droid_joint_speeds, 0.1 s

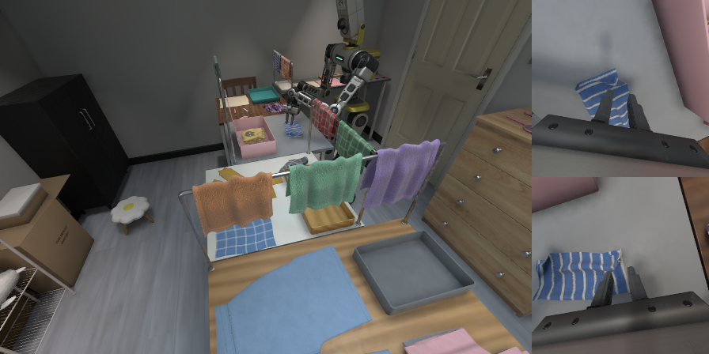R joints 2 8 -26 119 -4 -95 28, 394 -126 866, 42 -1 -91, -2 -100 0, 26. L joints 35 8 -41 89 23 -105 91, 465 68 880, 13 1 -99, 75 -65 9, 26. Torso joints 485. Base. Camera 883 1452 1583, -12 -76 -64, -98 21 -6

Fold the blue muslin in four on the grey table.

[-0.01, 0.04, 0.00, 0.02, 0.06, 0.03, -0.06, 0.73, 0.00, 0.00, 0.00, 0.00, 0.00, 0.00, 0.00, 0.77, 0.000, 0.000, 0.000, 0.00]
